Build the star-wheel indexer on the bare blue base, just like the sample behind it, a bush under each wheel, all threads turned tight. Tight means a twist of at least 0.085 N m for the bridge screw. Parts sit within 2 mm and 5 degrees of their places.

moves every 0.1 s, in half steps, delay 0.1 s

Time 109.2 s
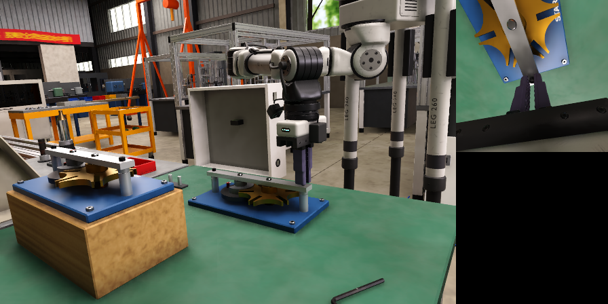C513 R539554412500600500583500555009e515488499

R500500500500624500500
R500500500498622499500e501494498
R500500500498622499500
R500500500498624499500e501492498
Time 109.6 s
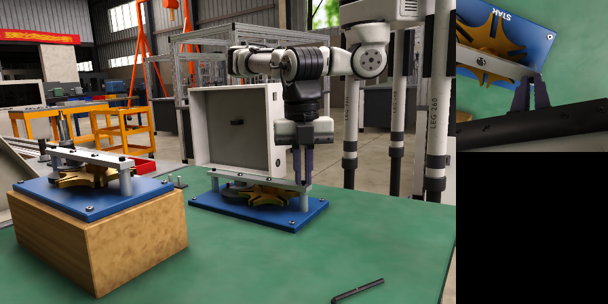C513 R539554412500600500595500470009e515487499

R500500500500624500500
R500500500498622499500e502488497
R500500500498622499500
R500500500498624499500e501494498
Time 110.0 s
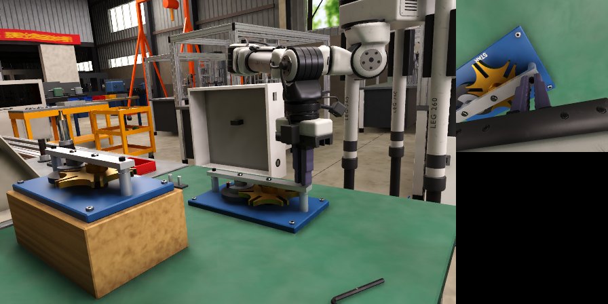C513 R539554412500600500536500407009e515485499

R500498500498624499500
R500498500498622499500e501494498
R500498500498622499500e502490497
R500498500500616500510
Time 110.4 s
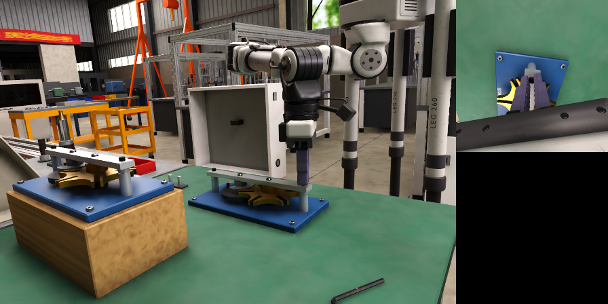C513 R539554412500600500450500414009e515484499

R500498500500574500507
R500498500500528500500
hold
hold
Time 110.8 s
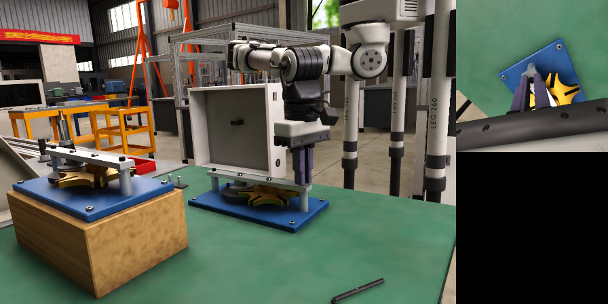C513 R539554412500600500417500444015e515484499

hold
hold
hold
R500502500500450500500e500500500
R500502500500400500500
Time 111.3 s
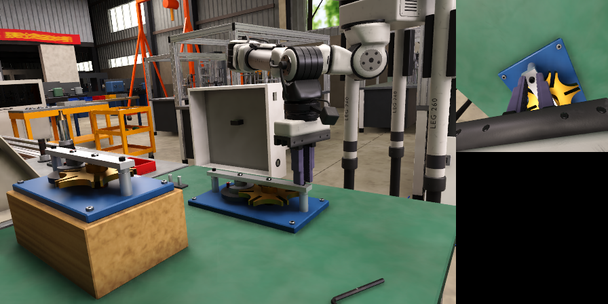C513 R539554412500600500425500433016e516484499

R500502500500378500500e500504500
R500500500500378500500
R500500500502378501500e499504502
R500500500502378501500
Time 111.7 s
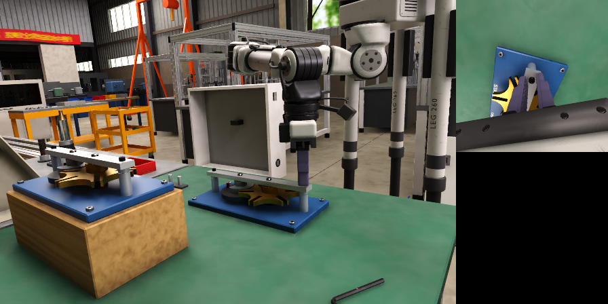C513 R539554412500600500504500400016e515485499

R500500500500376500500e500502500
R500500500500376500500
R500500500500378500500
R500500500502378501500e499504502
